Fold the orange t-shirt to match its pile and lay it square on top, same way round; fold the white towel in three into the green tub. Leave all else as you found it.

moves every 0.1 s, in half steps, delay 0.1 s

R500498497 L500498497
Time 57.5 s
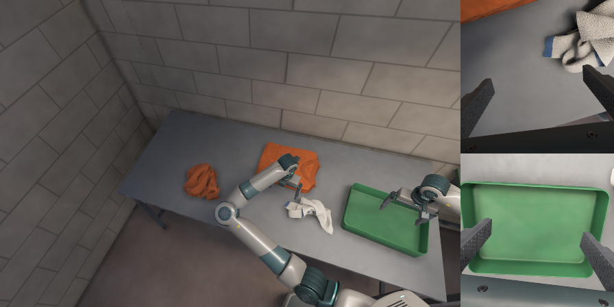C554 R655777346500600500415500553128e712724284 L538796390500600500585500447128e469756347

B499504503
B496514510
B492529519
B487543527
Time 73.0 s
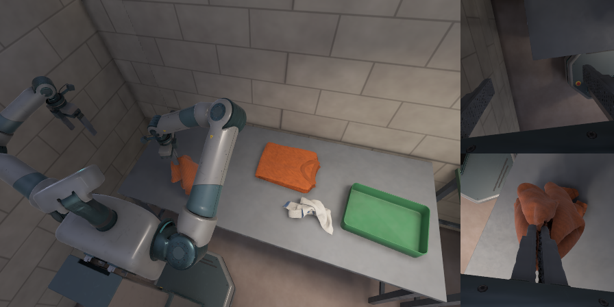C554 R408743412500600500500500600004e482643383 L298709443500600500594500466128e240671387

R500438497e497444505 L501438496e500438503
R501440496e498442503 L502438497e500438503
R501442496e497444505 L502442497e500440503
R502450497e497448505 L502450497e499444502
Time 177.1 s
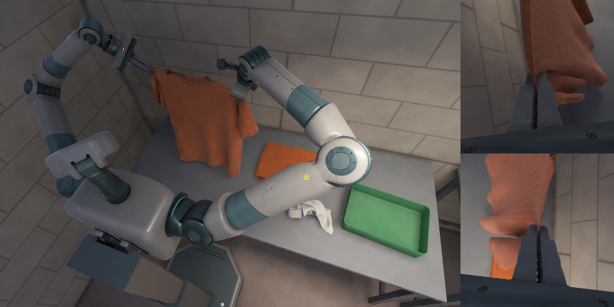C554 R489658423478583552545462581003e548619316 L407659468555582516459543420003e300645441

R501510442494536501500e509512484 L564508530515522503500
R498510447494536501500e502502487 L566510532513522502500
R494510449494536501500e500500493 L569512531513522502500
R491512450496536499500e498498499 L570510529513522502500
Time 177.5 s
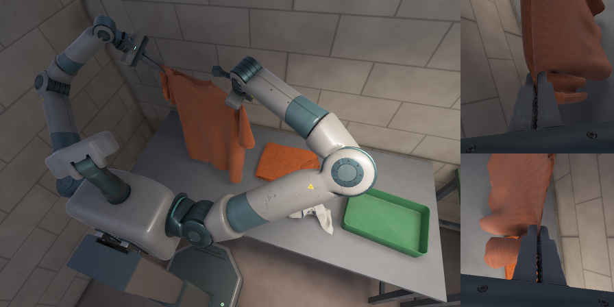C554 R489661414488584553561464571003e549620313 L419660474555582515448548429003e309645445

R488510450496536499500e500498507 L571510528515522503500
R488510450497536500500e498498510 L573510525515522503500
R487510452496536502500e493490510 L576510524516524501500
R489510453496536502500e491488513 L579510524514524500500
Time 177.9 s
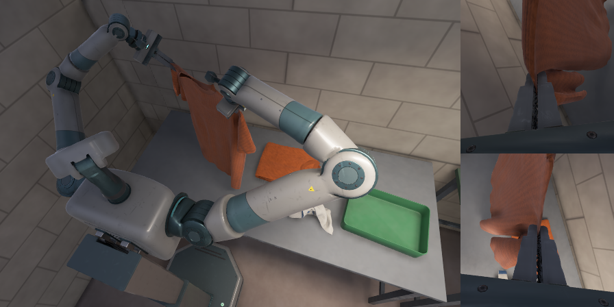C554 R488662408497585553572465560003e549619314 L428662478555582514440551438003e319645449

R488512455494536501500e487484518 L580510522513522502500
R488510458496536499500e485478518 L579510519513522502500
R487512459496536499500e480474518 L580510515513522502500
R488510462496536499500e479474522 L581510513515522503500
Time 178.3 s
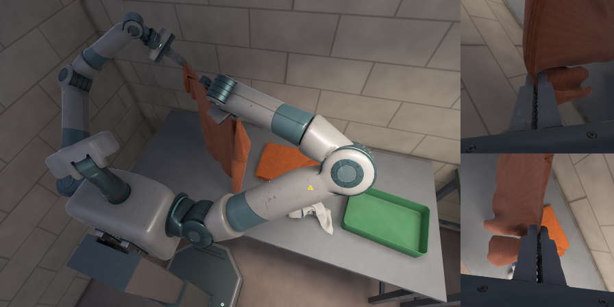C554 R486664402507586550582467546003e547616315 L441664482556582513433554450003e331646451

R485510462494536501500e479476529 L582510511515522503500
R483510466494536501500 L584510510515522503500
R481512467494536501500 L586512507513522502500
R478512472496536499500 L587512505513522502500
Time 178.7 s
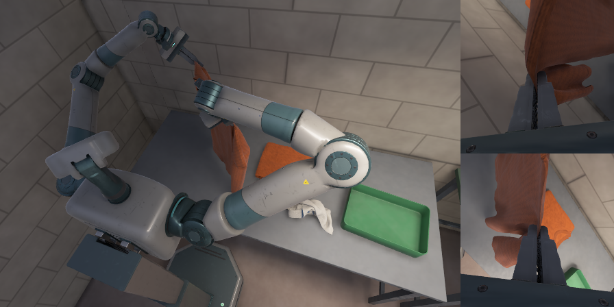C554 R484666396516587546590468531003e543612319 L454666484556582512426556462003e343646453

R475510473496536499500e464464538 L587510502514524500500
R473510476496536499500e464468548 L586510499516524501500
R475510480496536502500e464474551 L586510497516522501500
R476510486496536502500 L586510492513522502500
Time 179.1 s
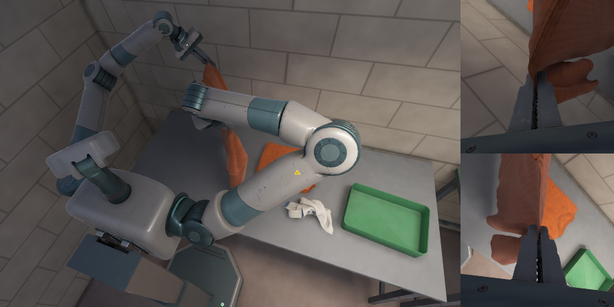C554 R480668392525589539594468512003e537606324 L469668484557582511421557477003e356647453

R478510489496536502500 L587510490513522502500
R479510492496536499500 L587510488513522502500
R477512494496536499500 L586510485515522503500e588500479
R477512494496536499500 L585510484515522503500e590500476
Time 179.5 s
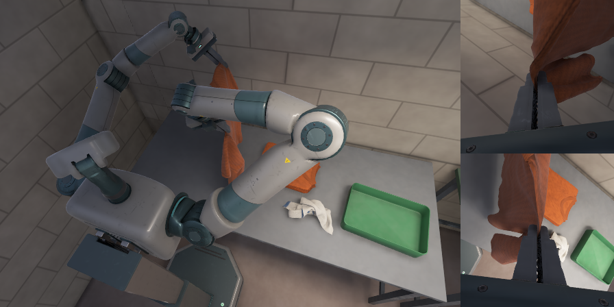C554 R478670391531590532595469495003e531601330 L483670483556582510419557490003e370647451

R476510496497536500500 L584510481515522503500e593498472
R475510497497536500500 L584510481513522502500e592502469
R477508498497534500500 L578508479513520502500
R480508498497530500500 L570508481512518501500
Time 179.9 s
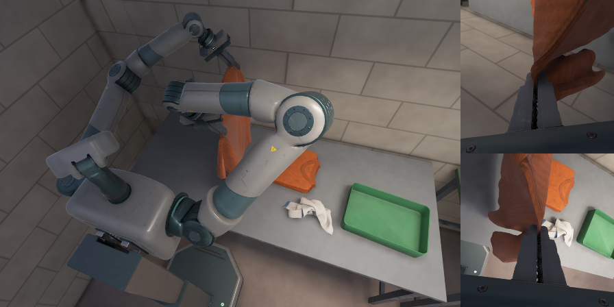C554 R475672391536590524592469478003e523596335 L496672481556582509417556504003e383646446

R481506499497522500500 L554506482510514500500
R484504499497516500500 L538504485507510500500
L521500491
R492500497500506500500 L509498494503504500500
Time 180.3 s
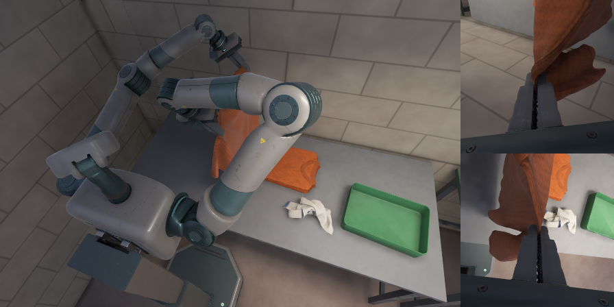C554 R473673391538591519590469469003e519594338 L503673479556582509417555511003e391647443

hold
hold
hold
hold
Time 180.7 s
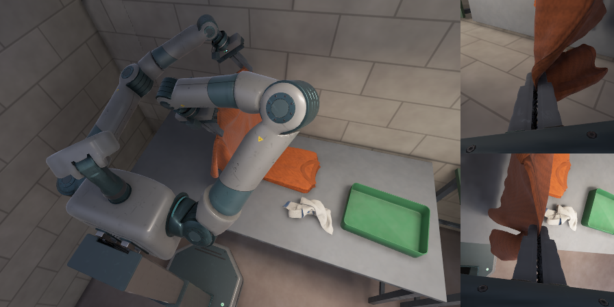C554 R472673391538591518589469468003e518594338 L504673479556582509418555512003e391647443

hold
hold
hold
hold
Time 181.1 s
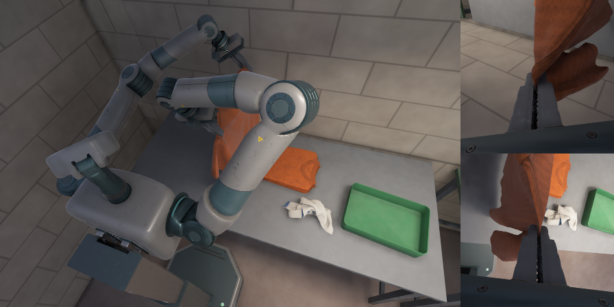C554 R473673391538591518589469468003e518594338 L504673479556582509418555512003e392647443

hold
hold
hold
R494496498 L492496497
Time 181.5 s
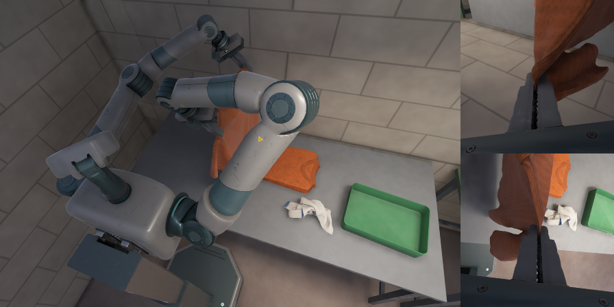C554 R473673391538591518589469468003e518594338 L504673479556582509418555512003e392647443

R491496499
L491496499
R494498498
hold
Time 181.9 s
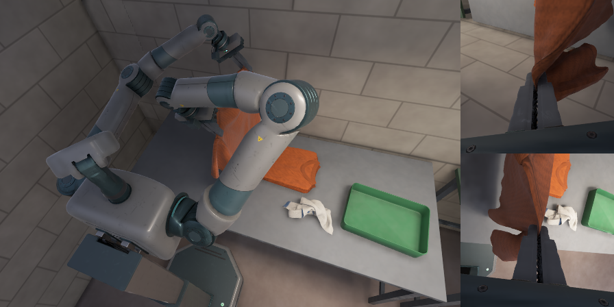C554 R472673391538591518589469468003e518593339 L504673479556582509418555512003e391647443

hold
R497498498
hold
hold
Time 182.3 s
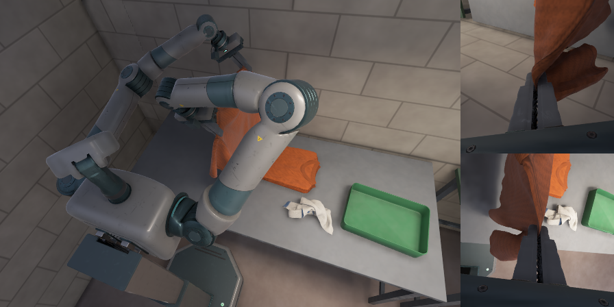C554 R472673391538591518589469468003e518593339 L504673479556582509418555512003e391647443

hold
hold
hold
hold
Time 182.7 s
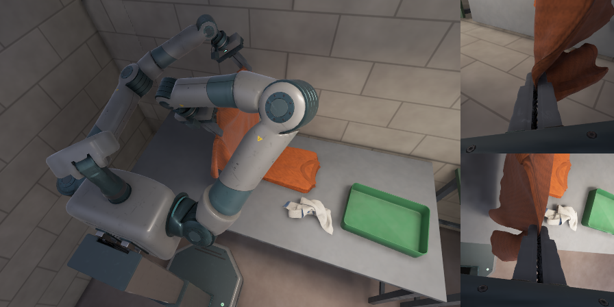C554 R472673391538591518589469468003e518593339 L504673479556582509418555512003e391647443

hold
hold
hold
hold
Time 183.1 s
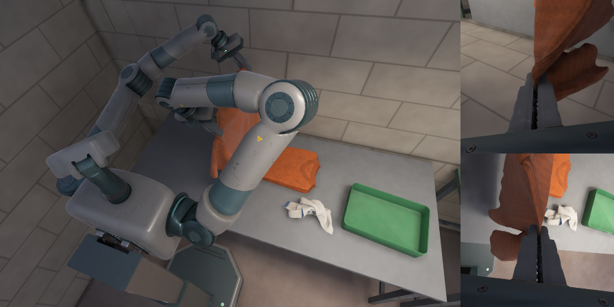C554 R472673391538591518589469468003e518593339 L504673479556582509418555512003e391647443

hold
hold
hold
hold
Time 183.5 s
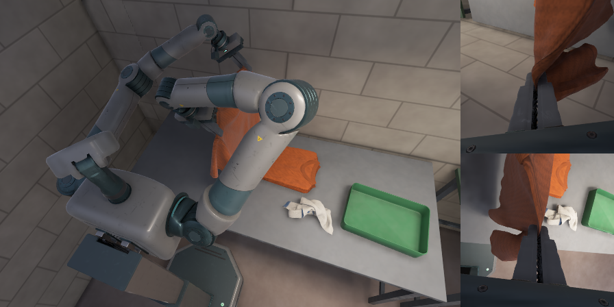C554 R472673391538591518589469468003e518593339 L504673479556582509418555512003e391647443

R491502499 L491504499
R484508501 L486512500
R475516504 L474524502499502502500
R464522506 L466536503500502503500
R454532509e461492541 L457548506
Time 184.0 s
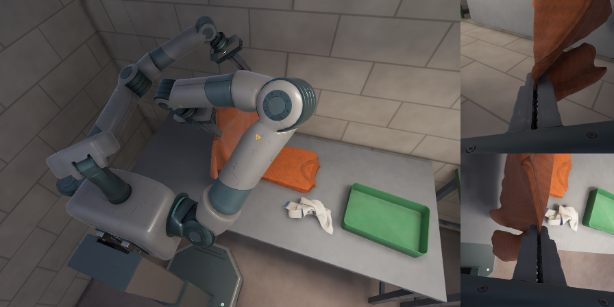C554 R469676392538591518589469468003e516593341 L501677479556583508417554513003e388649445

R449540510497500500500e456492549 L451556510500502503500
R445546513 L448562512499504504500
R444548514498500503500 L446562514
R442550516 L445564515501504506500e452536523
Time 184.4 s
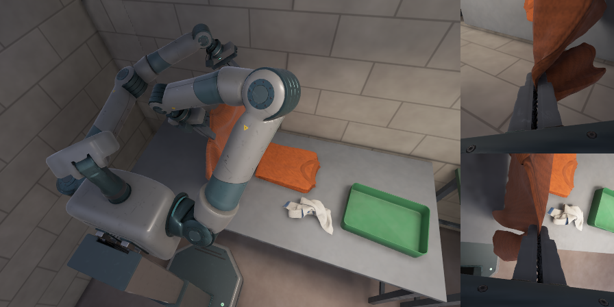C554 R461683394538591517589468468003e508591349 L493686482554584508416553514003e381654450

R444550517 L445564515e452532523
R444552517499500502500 L445564515501502506500
R442552516499502502500 L445564513501502506500
R442552516498502503500 L444564514501504506500
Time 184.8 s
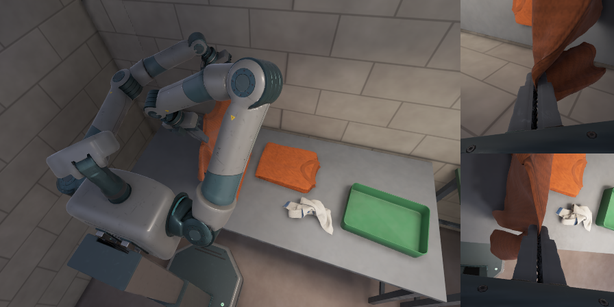C554 R454690397537591516589469468003e500592358 L487695484552585508415551515003e372659453

R442554516 L444564517501504506500
R444554517 L445564515
R445556515499500504500 L447562516501502506500
R445556515 L445562515501502506500
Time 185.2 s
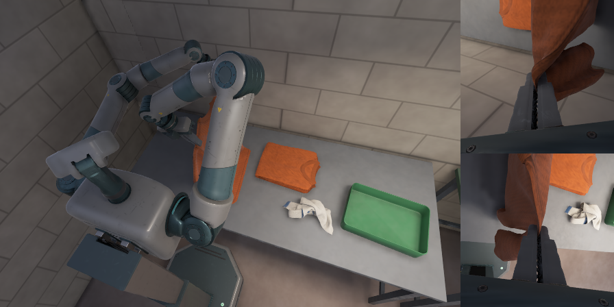C554 R446698400537592515590470468003e491594367 L478705487551586507414549517003e365665455

R444556514 L445562515
R445556515499500502500e440524558 L445562515502504504500e457534509
R444558517e437528558 L445562515502504504500
R444558517498502503500e439530555 L445562515501504506500
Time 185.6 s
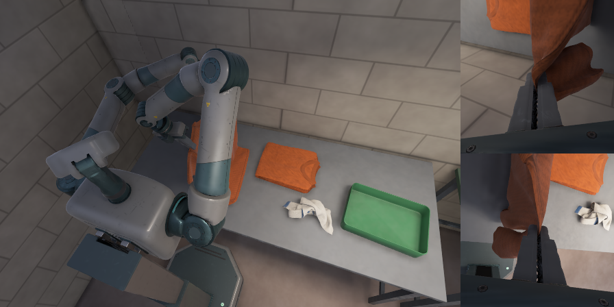C554 R437707403536592514590470468003e481597376 L470715490549587507414547518003e358670457

R444560517e441536556 L445562515501502506500
R445560515 L447562516501502506500
R445562515 L447560516501502506500
R447564516500500503500 L447560516501502506500
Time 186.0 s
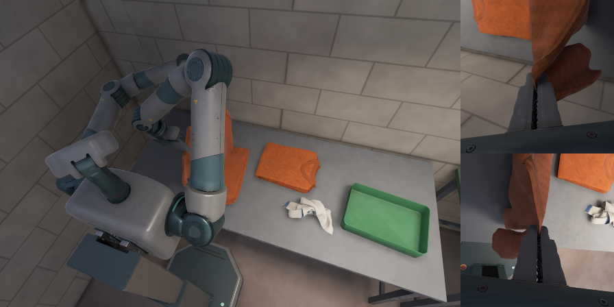C554 R429717406535593513590471467003e471602384 L462725493547588507413545519003e351675458

R447564516499500504500 L445560515501504506500
R445564515 L445560515
R447564516 L445560515502504504500
R447566516499500502500 L447560516502502504500
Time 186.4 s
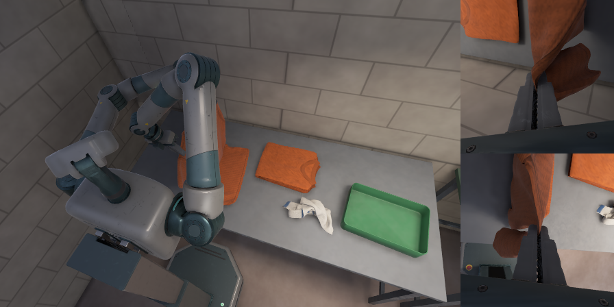C554 R420727409533593512590472468003e462609391 L454734496545589506412543521003e345680458

R447568516498500503500 L444558517504502505500e467526499
R445568515 L444558517501502506500
R447570516e457572548 L444558517501502506500
R447570516500502503500e471592558 L444558517501502506500
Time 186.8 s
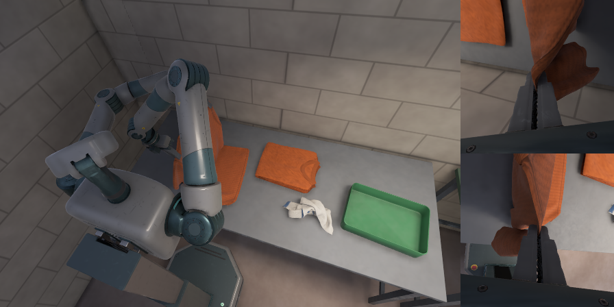C554 R411739412533594511591472468003e454618398 L444745499542590506411540522003e339684457

R447570516e489614568 L446556518501502506500
R450566516499502504500e498620565 L450552516502504504500
R455560515e501612554 L455546515502504504500
R466548510e503594541 L463538511502502504500
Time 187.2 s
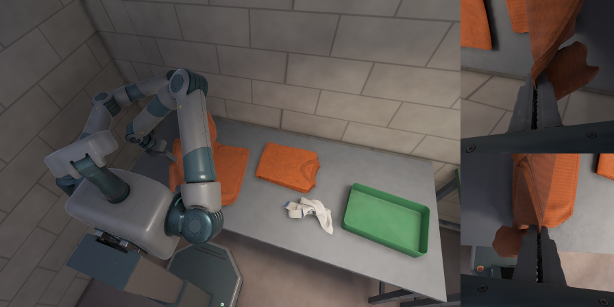C554 R404748415531594510591473467003e452634407 L437752502541591506411538524003e334688457

R474536506e499574529 L474526506
R484520501e502548518 L482514502
hold
hold
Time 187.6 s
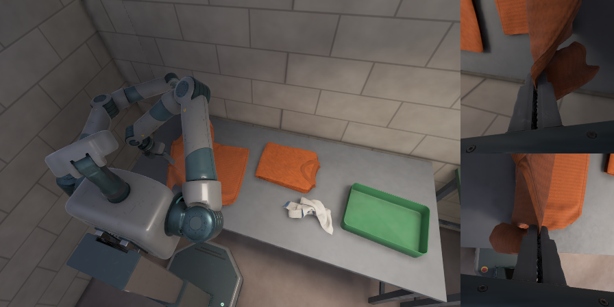C554 R401752416531595510591474467003e452643410 L433756503540591507410537524003e332690456

hold
hold
L502498497
hold
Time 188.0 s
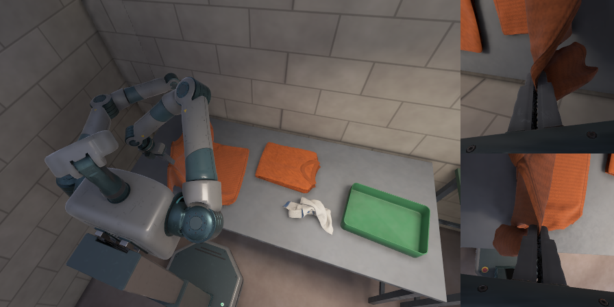C554 R401753416531595510591474467003e452643411 L433756503540592507410537524003e332690456

R502498497 L503498495
R505498496 L506498495
R508498496 L508498496
hold
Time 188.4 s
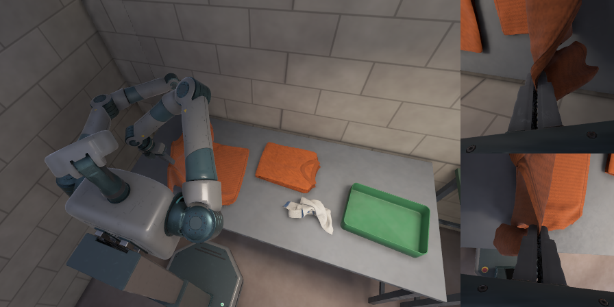C554 R401753416531595510591474467003e452643411 L434756503540592507410537524003e333690456

hold
hold
hold
hold
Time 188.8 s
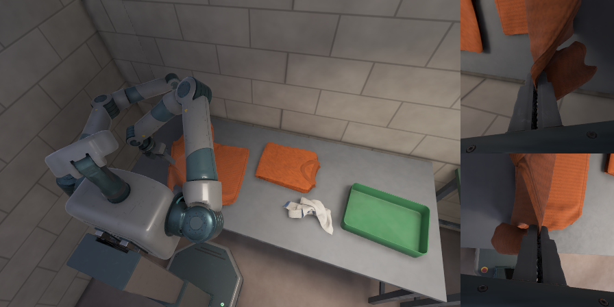C554 R402753416531595510591474467003e452643411 L434756503540592507410537524003e333690456

hold
hold
hold
R503498495 L503496495 B500501500
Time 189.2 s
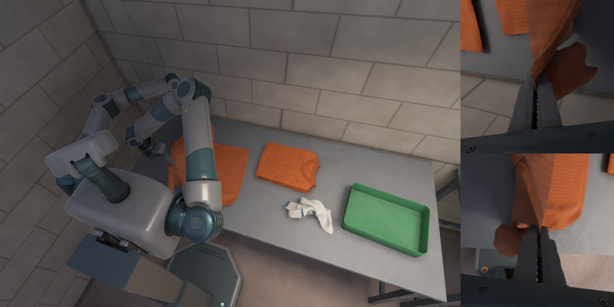C554 R401753416531595510591474467003e452643411 L434756503540592507410537524003e333690456

R506498495 L506496495 B500502500
R509498494 L509496494 B500504500
R509498494 L510498492 B500505500
R512498494 L513498492 B499506500
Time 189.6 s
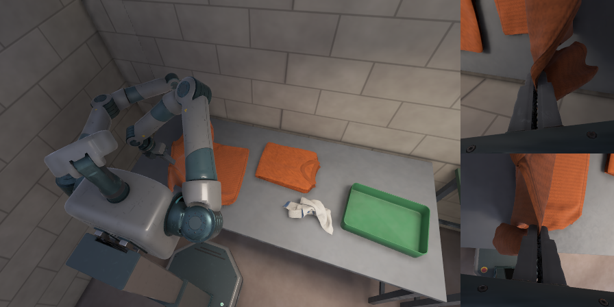C554 R401753416531595510591474467003e452643411 L434756503540592507410537524003e332690457

R516498492 L516498492 B499506500
R520498489 L520496489 B500507500
R522498489 L522496489 B500508500
R524500490 L524498490 B500510500
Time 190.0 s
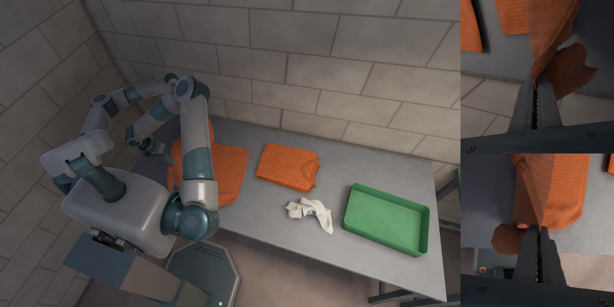C554 R401753416531595510591474467003e451642412 L434756503540592507410537524003e332690458

R526500491 L527498490 B500510500
R526498487 L525498488 B500511500
R529498486 L529498486 B500512500
R533498484 L533496484 B499513500
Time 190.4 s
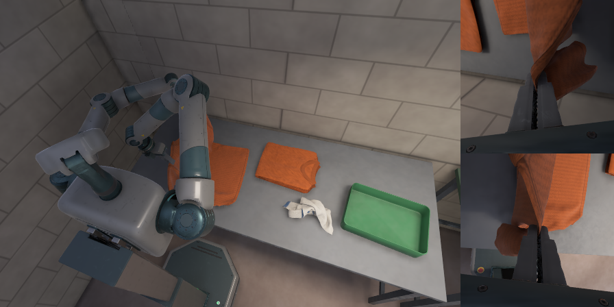C554 R401753416531595510591474467003e450642413 L433756504540592507410537524003e330690460

R535498485 L536496484 B500514500
R538498485 L536496484 B499514500
R538498485 L538496485 B500515500
R540498484 L539498486 B499515500
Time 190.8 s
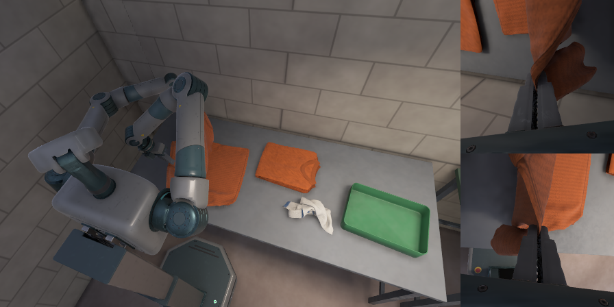C554 R400753416531595510591474467003e449641414 L433756503540592507410537524003e329690462

R541498483 L541498483 B500516500
R541498483 L541498483 B500516500
R543498481 L543498481e542498500 B500517500
R544498482 L544498482e544498499 B499518500
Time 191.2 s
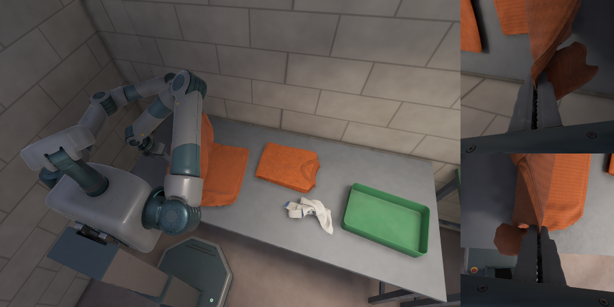C554 R400753417531595510591474467003e448640416 L433756504540592507410537524003e328690464

R545498481 L545496481e543496498 B499518500
R545498481 L545496481e550502498 B500518500
R547498479 L547496482e548498497 B500518500
R549498483 L550498481 B500518500
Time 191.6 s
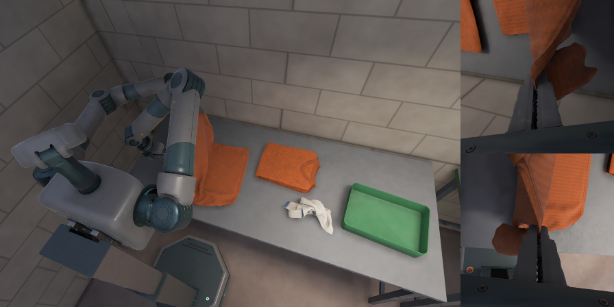C554 R400753416531595510591474467003e447638417 L432756503540592507410537524003e327690466

R549498483 L549498483 B499518500
R548498480e542492488 L548496480 B500518500
R548498480e542492488 L545496481 B499519500
R547498479e542492488 L547496479 B500519500
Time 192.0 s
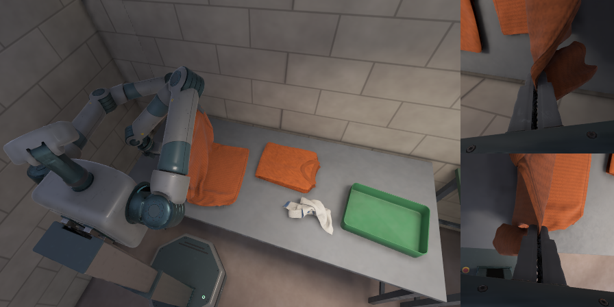C554 R400753417531595511591474467003e446637418 L433756503540592507410537524003e326689468

R547498482e545496488 L545498481 B499518500
R545498481e544496487 L545498481 B500518500
R546498483 L546498483 B499518500
R545498481 L547496482 B500518499
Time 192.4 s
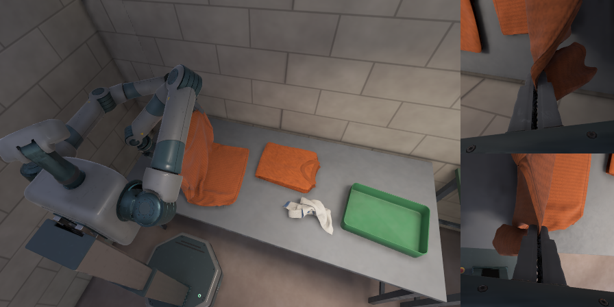C554 R400753417531595510591474467003e445636418 L433756503540592507410537524003e326689469

R543498481 L543496484 B500517499
R543498481 L543496481 B500516500
R540500484 L541498483 B499516500
R540500484 L539498483 B499515500
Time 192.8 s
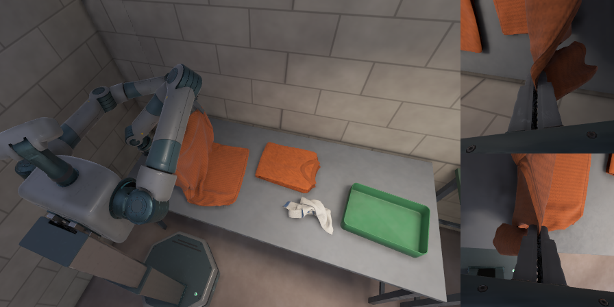C554 R400753416531595510591474467003e444636418 L433756503540592507410537524003e326689470

R539498483 L537498482 B500515500
R536498484 L535498485 B500514500
R535498485e536496484 L535498485 B500514500
R531498487e533496484 L534498487 B499513500
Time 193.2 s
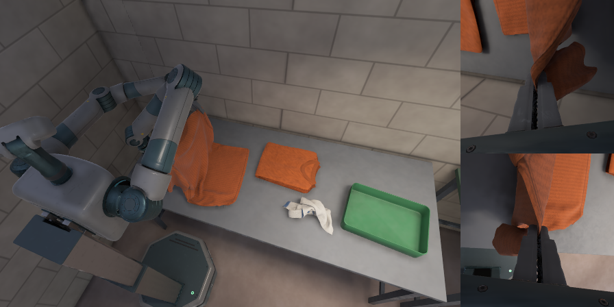C554 R400753416531595510591474467003e445635418 L433756503540592507410537524003e326690470

R529498486e530496485 L529496486 B500512500
R528498485e530498485 L526496487 B500511500
R526498487 L525496488 B500510500
R524498490 L525498488 B499509500
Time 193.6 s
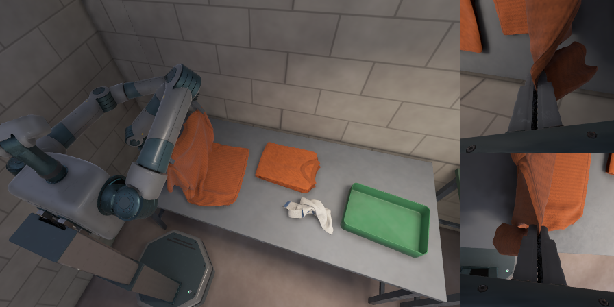C554 R400753416531595510591474467003e444635417 L433756503540592507410537524003e326690470

R521498491 L522498489 B500508500
R520498489 L520498489 B500508500
R517498493 L516498492 B500507500
R515500493 L512498494 B500505500
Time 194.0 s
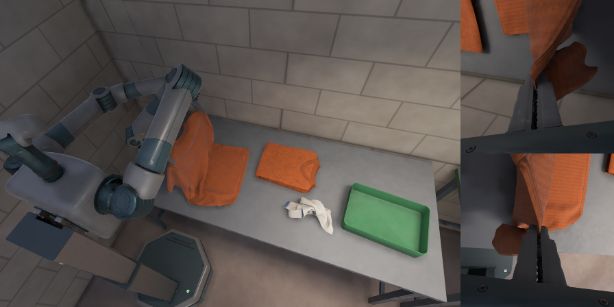C554 R401753416531595510591474467003e444635417 L434756503540592507410537525003e326690470

R510498492 L509496494 B500504500
R509498494 L509496494 B500503500
R506498495 L507498493 B500503500
hold
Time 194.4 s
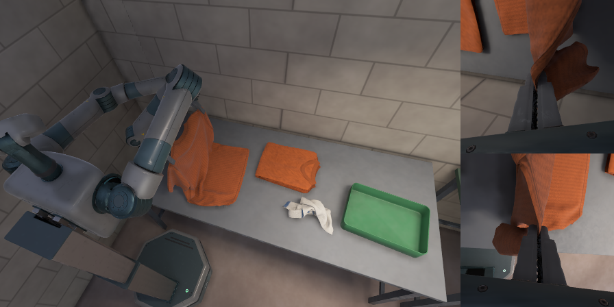C554 R401752416531595510591474467003e445635416 L434756503540592507410537524003e327690470

hold
hold
hold
L498496496
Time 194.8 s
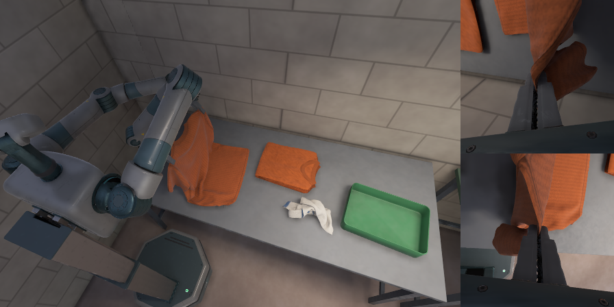C554 R401752416531595510591474467003e445635416 L434756503540592507410537524003e327690470

hold
Re506502492 Le507506497
R497496498e506502487 Le506510499
Re508504481 L497496498e506514499
Re511504478 Le506516499
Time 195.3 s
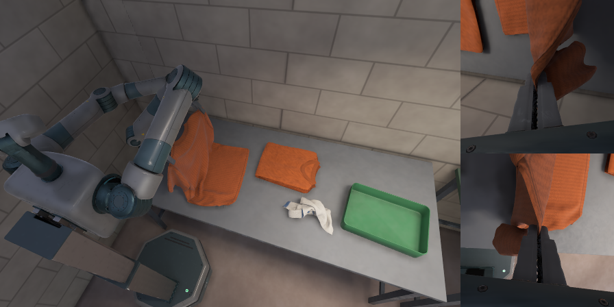C554 R401752416531595510591474467003e445635415 L434756503540592507410537524003e326691470

Re511506474 Le506520499
Re511508471 Le506522499
Re511510466 Le506524499
Re514512463 L498494499e508526499
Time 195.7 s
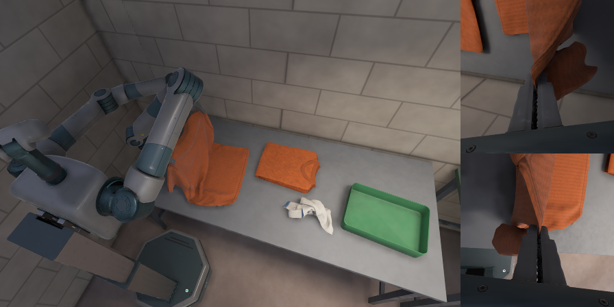C554 R401752416531595510591474467003e446635411 L434756503540592507410537524003e326693471

Re513514460 Le508528499
Re514516459 Le508530499
Re514518459 Le510528497
Re514522459 Le510528497
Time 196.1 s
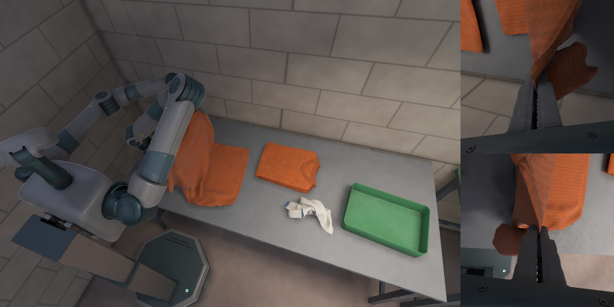C554 R401752416531595510591474467003e448637405 L434755503540592507410537524003e326697471

Re514524459 Le508528496
Re514526459 Le509528494
Re514528459 Le509530494
Re513528460 L497498498e509528494
